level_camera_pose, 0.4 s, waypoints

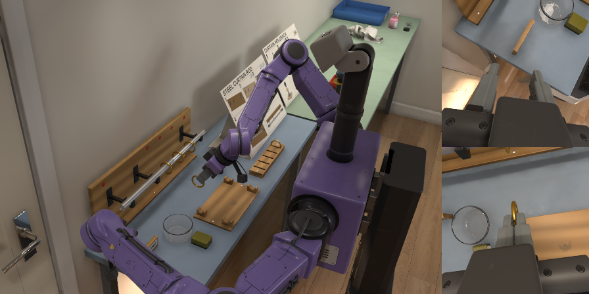R -23 913 1193, -50 83 25, 45 1 89, 5. L -214 898 880, 7 79 61, 99 0 -12, 45. Base. Camera 1073, 2 55 83, 100 -4 0
R494728548450583525545501589005 L446725470507579561599500488045 B500500500

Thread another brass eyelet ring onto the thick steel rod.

R473727519437573527542504590000
